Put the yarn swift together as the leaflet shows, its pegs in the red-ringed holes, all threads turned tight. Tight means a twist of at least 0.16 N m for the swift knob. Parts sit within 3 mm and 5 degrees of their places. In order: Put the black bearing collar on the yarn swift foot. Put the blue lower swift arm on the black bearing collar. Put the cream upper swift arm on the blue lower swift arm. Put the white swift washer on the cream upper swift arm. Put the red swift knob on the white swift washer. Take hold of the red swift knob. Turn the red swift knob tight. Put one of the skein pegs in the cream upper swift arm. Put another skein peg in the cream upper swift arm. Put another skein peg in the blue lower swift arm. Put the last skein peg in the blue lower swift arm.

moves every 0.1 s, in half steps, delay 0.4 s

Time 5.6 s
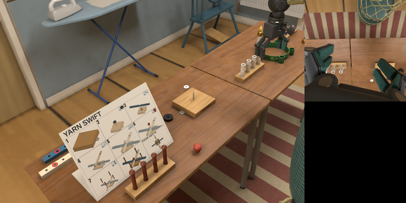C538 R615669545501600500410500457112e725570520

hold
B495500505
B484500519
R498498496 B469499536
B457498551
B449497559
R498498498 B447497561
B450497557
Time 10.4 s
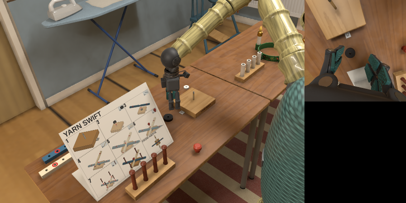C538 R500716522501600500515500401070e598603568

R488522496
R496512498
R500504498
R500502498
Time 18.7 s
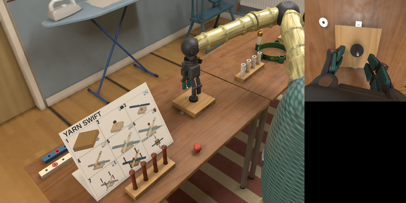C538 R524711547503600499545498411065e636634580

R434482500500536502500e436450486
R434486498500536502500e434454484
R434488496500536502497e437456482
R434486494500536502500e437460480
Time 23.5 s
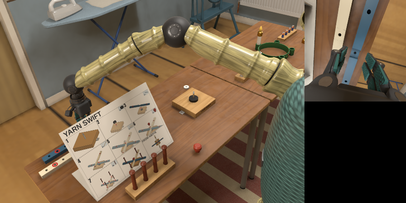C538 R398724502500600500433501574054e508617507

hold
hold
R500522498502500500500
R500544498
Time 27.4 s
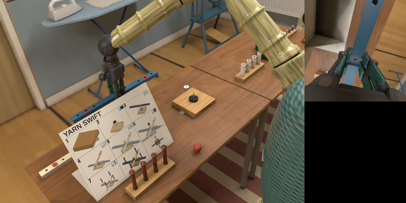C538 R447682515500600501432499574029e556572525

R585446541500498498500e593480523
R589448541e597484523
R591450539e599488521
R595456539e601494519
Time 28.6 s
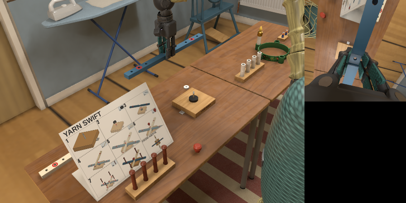C538 R501654539500600500432500573029e618564540

R548508516e551616586
R556514514e551626580
R560522516e548628568
R558550516e544628557
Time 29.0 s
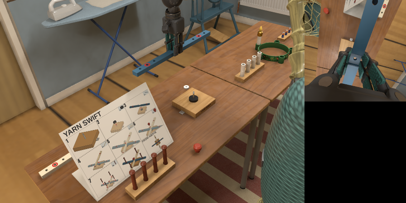C538 R510652542500600501432500573029e629580555

R552578514e536632551
R536596509e521636547
R520606505e509630538
R508610502e501592522
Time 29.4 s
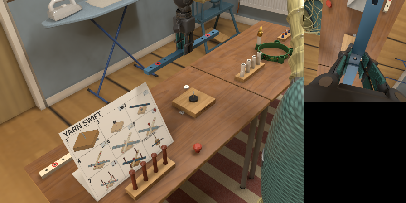C538 R521657545500600501432499573029e640608571

R504606500e506560512
R502600496e502540506
R500598496e502536506
R498584498e498538506
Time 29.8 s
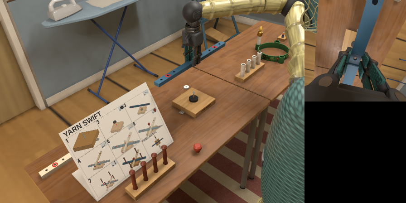C538 R528679547501600501432500573029e643634579

R500568498e498532504
R500548498e496522502
R500530498
R500516498
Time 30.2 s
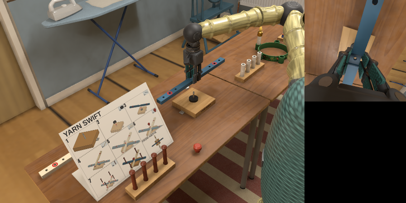C538 R528701547501600501432500573029e643643580

R500506498
R500500498
R500500498
hold
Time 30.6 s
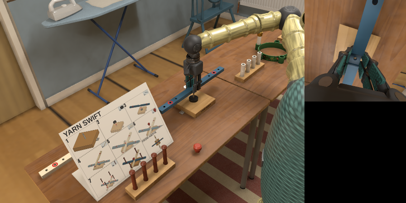C538 R528712547501600501431500573029e643646581

R500498500
hold
hold
hold
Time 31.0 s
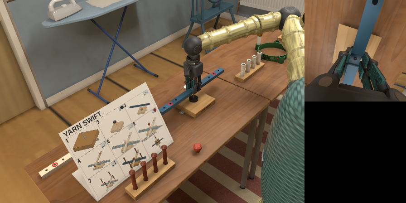C538 R528712547501600501431500573029e643646581

hold
hold
R500496496
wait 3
R502502500
R502502502
R502502502498500500500
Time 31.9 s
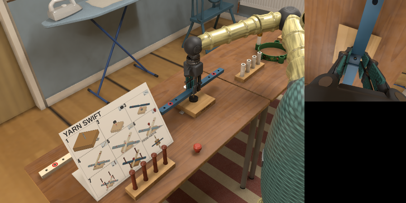C538 R528712547501600501431500573029e643646581

R500502500
R500504498
R500508498
R500524498
R500540500
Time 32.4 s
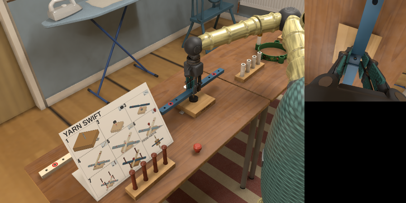C538 R528713548501600500431501573029e644647581

R500540500
R500530498
R500516498
hold
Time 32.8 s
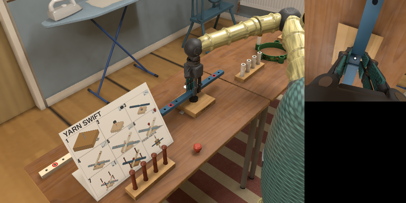C538 R529717548501600500431501573029e643647581

hold
R500500498500500500517
hold
hold
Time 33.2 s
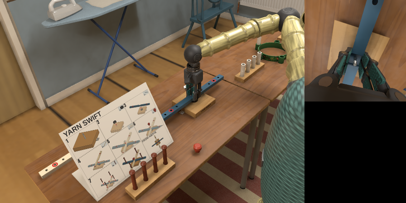C538 R529723548501600500431501573029e643648581

hold
R500494500
R500472500
R498446498
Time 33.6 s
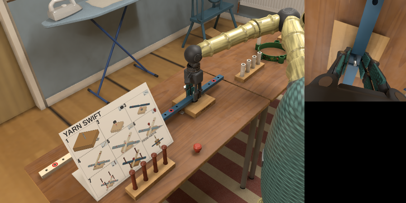C538 R529723547501600500431501573047e642648581

R488422498
R474410497
R448420496e446414494
R424440496e420400491
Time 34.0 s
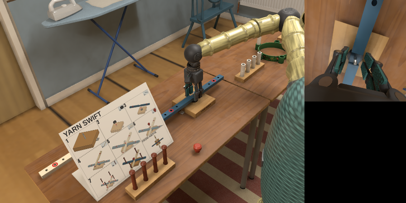C538 R528717548501600500431501573047e643647581

R406470495e400404487
R398494493e393416483
R396510493e389436480
R398518493500500502503e391456480
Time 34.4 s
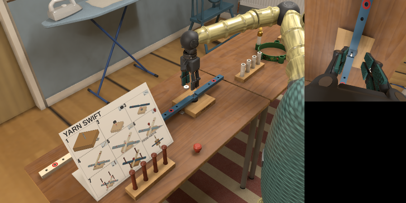C538 R520702547501600500431501573047e632630580

R398520491e393466479
R398520487e393474475
R399516481e395484473
R401512475e399488469
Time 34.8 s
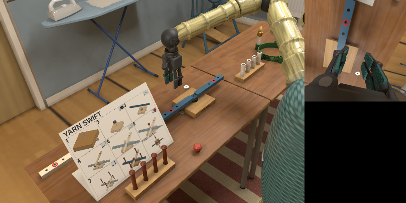C538 R498701546502600500431501573047e608615575

R403508469e401488465
R403504461e403492463
R407500453e407494459
R410498447502500502503e411498457
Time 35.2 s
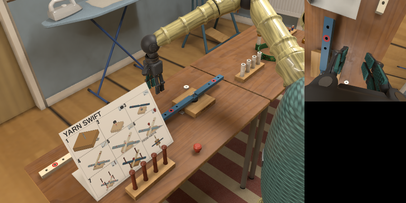C538 R476705542502600500431502573050e584610568

R414502443e413502455
R416506439e416502451
R420510435e418506449
R422512433e422510447
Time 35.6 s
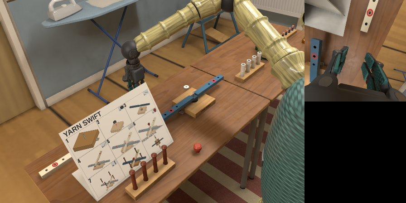C538 R455705532502600500431501573050e562609559

R424516432e424516448
R424520430e426520446
R426522432e426522442
R428526432e430524440
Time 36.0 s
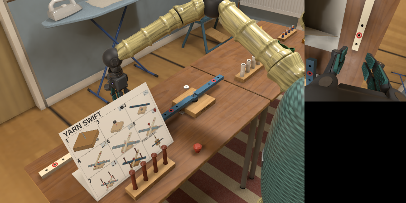C538 R436707518502600500431501573053e544610547

R432528434e434528442
R440534442e442534448
R459542461
R477546479
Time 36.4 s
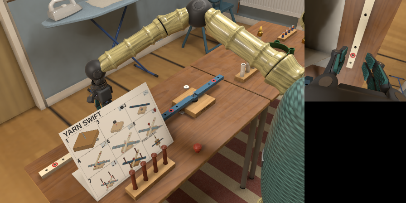C538 R420711503502600500431501573053e527615534

R490538494
R498528500
R500516500
hold
